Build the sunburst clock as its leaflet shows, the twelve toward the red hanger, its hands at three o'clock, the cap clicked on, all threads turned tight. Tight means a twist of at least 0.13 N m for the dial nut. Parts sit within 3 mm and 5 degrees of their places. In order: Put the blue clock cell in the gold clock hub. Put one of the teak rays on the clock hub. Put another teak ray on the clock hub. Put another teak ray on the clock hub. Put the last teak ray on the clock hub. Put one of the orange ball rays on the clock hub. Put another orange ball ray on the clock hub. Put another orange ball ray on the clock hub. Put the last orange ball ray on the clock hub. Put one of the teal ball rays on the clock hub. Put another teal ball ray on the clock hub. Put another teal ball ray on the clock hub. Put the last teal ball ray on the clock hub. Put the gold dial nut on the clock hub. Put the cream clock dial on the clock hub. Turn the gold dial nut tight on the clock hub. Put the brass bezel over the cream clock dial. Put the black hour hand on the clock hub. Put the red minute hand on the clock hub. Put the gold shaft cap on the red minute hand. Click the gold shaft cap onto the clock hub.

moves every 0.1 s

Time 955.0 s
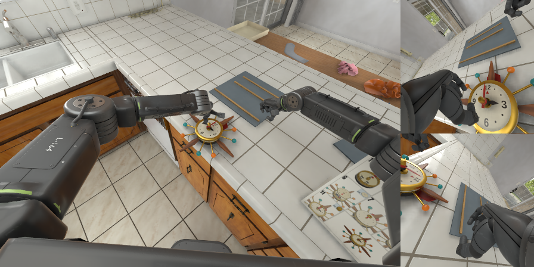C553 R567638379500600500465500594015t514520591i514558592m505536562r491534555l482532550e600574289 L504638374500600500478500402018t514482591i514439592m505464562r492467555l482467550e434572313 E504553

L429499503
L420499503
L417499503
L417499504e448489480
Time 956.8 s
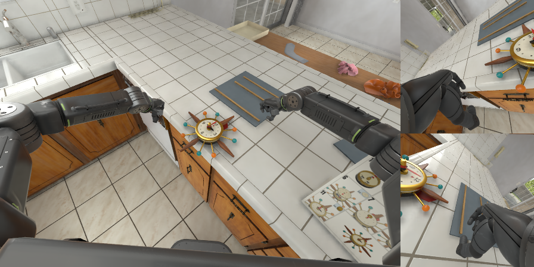C553 R568638379500600500465500594015t514520591i514558592m505536562r491534555l482532550e600574289 L451638376500600500478500402025t513487591i513434591m505464562r492467555l482467550e400566300 E504553

hold
hold
hold
hold
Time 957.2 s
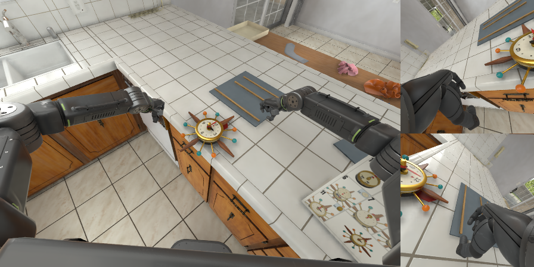C553 R568638379500600500465500594015t514520591i514558592m505536562r491534555l482532550e600574289 L452638376500600500478500402025t513487591i513434591m505464562r492467555l482467550e400566300 E504553

hold
hold
hold
hold
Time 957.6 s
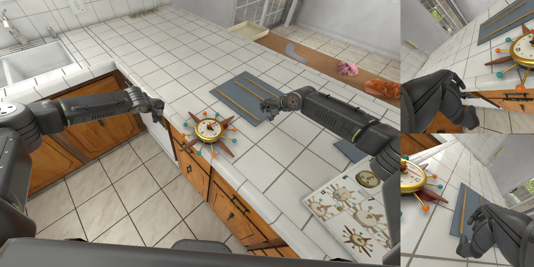C553 R568638379500600500465500594015t514520591i514558592m505536562r491534555l482532550e600574289 L452638376500600500478500403025t513487591i513434591m505464562r492467555l482467550e400566300 E504553

done
